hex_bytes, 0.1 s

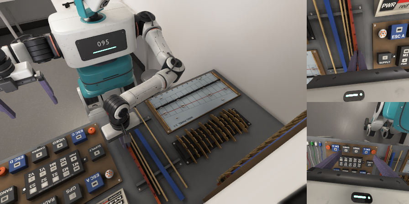R -425 483 374, 0 100 0, 88 0 47, 128. L -111 670 319, 0 100 -1, -84 0 -54, 5. Base. Camera 1535, 1 77 64, 100 -1 0

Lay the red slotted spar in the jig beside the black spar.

8008008008008008000007F669E7FD8098236DEFF4800800800
